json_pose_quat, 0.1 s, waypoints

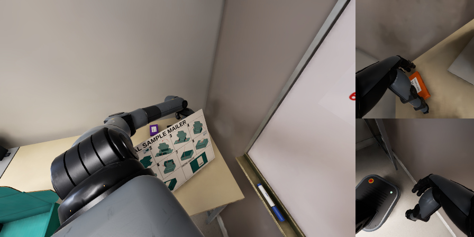R 196 -286 726, -52 22 -83, 85 3 -53, 52, tips 17 12 124, 27 80 125, 6 81 125, -16 81 121. L 567 505 892, -1 0 -100, -94 34 1, 96, tips 17 13 122, 29 -106 124, 6 -107 124, -18 -107 121. Base. Head 50 45. Camera 103 63 1576, 45 54 -71, 77 -64 0
{"right": {"position": [0.196, -0.286, 0.726], "rotation": [0.272, -0.687, -0.663, 0.116], "gripper": 0.052, "thumb": [0.017, 0.012, 0.124], "index": [0.027, 0.080, 0.125], "middle": [0.006, 0.081, 0.125], "ring": [-0.016, 0.081, 0.121]}, "left": {"position": [0.567, 0.505, 0.892], "rotation": [0.002, 0.574, -0.819, -0.002], "gripper": 0.096, "thumb": [0.017, 0.013, 0.122], "index": [0.029, -0.106, 0.124], "middle": [0.006, -0.107, 0.124], "ring": [-0.018, -0.107, 0.121]}, "base": [0.000, 0.000, 0.000], "head": [0.873, 0.787]}

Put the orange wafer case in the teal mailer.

{"right": {"rotation": [0.271, -0.687, -0.664, 0.117], "gripper": 0.051, "thumb": [0.017, 0.013, 0.124], "index": [0.026, 0.079, 0.125], "middle": [0.006, 0.080, 0.125], "ring": [-0.015, 0.080, 0.121]}, "left": {"position": [0.567, 0.505, 0.880], "rotation": [0.004, 0.578, -0.816, -0.001], "ring": [-0.018, -0.106, 0.121]}, "base": [0.000, 0.000, 0.001], "head": [0.864, 0.787]}
